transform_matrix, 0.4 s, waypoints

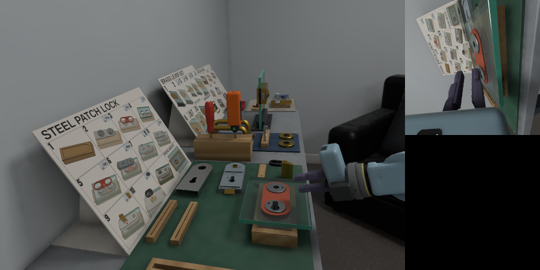R 511 -175 80, 91 25 -32, -30 -14 -94, 16. Base. Camera 276 336 403, 68 -65 -34, -71 -70 -8
matrix: 0.277 -0.296 0.914 0.511 -0.959 -0.138 0.246 -0.175 0.053 -0.945 -0.323 0.080; gripper: 0.016
base: 0.000 0.000 0.000

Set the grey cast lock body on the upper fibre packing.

matrix: 0.196 -0.648 0.736 0.538 -0.974 -0.214 0.070 -0.159 0.112 -0.731 -0.673 0.097
